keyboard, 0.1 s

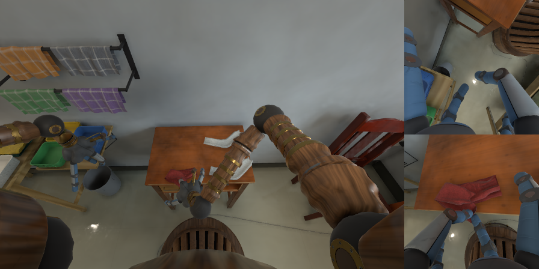R -95 862 275, -31 78 54, 59 60 -54, 0, tips 0 -10 179, 125 0 172, 0 9 181, -125 0 172. L -523 719 347, 8 100 -2, 96 -8 -27, 28, tips 0 24 179, 146 0 157, 0 -24 179, -144 0 160. Base. Head 0 54. Camera 862, 0 81 58, 100 0 0

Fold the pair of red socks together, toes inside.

R> a1 r1 index -1 0 1 ring 1 0 1
